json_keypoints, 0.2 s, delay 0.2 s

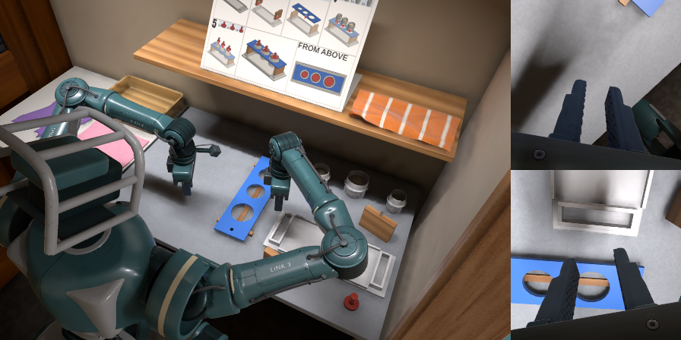R 433 -251 143, 0 -1 -100, -95 -32 0, 35. L 361 1 135, 0 0 -100, -90 -43 0, 20. Base. Camera -222 -481 1012, 62 29 -73, 45 -89 3
{"right": {"points": [433.3, -250.2, 262.8, 459.1, -242.0, 142.7, 407.2, -259.8, 142.9]}, "left": {"points": [361.2, 1.4, 255.4, 342.6, -7.2, 135.4, 378.8, 10.2, 135.3]}, "base": [0.0, 0.0, 0.000]}

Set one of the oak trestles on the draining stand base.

{"right": {"points": [365.8, -286.4, 266.7, 399.7, -284.7, 146.5, 330.1, -289.0, 147.0]}, "left": {"points": [361.2, 1.4, 255.3, 342.6, -7.2, 135.4, 378.7, 10.2, 135.2]}, "base": [0.0, -0.2, 0.000]}
